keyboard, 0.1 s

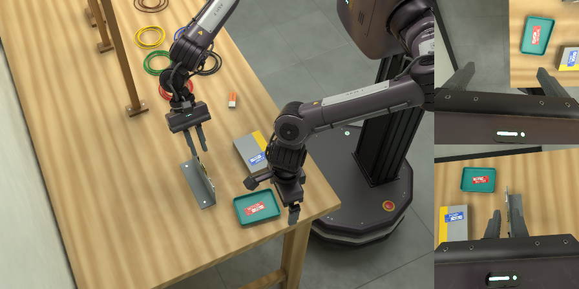R -119 1210 809, 25 79 -56, -91 0 -41, 20. L 95 1157 616, 0 100 0, -30 0 95, 110. Camera 1363, -5 83 56, 100 6 0

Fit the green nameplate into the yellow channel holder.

R> a1 r11 w4
